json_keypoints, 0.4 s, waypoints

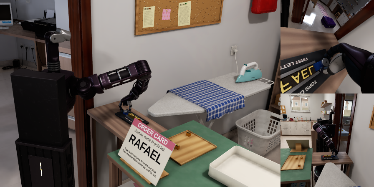R 399 -292 891, 0 -1 -100, 9 100 -1, 34, tips 13 16 105, 20 63 105, 5 63 105, -8 34 55, -18 33 50. Base. Camera -1348 -766 1805, 89 20 -40, 23 -97 3
{"arm": {"points": [398.5, -290.7, 1010.9, 396.6, -318.9, 891.2, 401.5, -265.2, 890.6], "thumb": [12.8, 16.0, 104.5], "index": [19.9, 62.6, 105.2], "middle": [5.3, 62.6, 105.2], "ring": [-8.2, 33.5, 55.2], "little": [-17.8, 33.3, 49.6]}, "base": [0.0, 0.0, 0.000]}

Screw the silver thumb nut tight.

{"arm": {"points": [399.0, -290.8, 1011.2, 418.6, -308.8, 891.4, 380.8, -273.6, 891.0], "thumb": [12.9, 18.5, 104.5], "index": [19.9, 60.1, 105.2], "middle": [5.3, 60.1, 105.2], "ring": [-8.2, 33.5, 55.3], "little": [-17.4, 33.4, 49.0]}, "base": [0.1, -0.1, 0.000]}
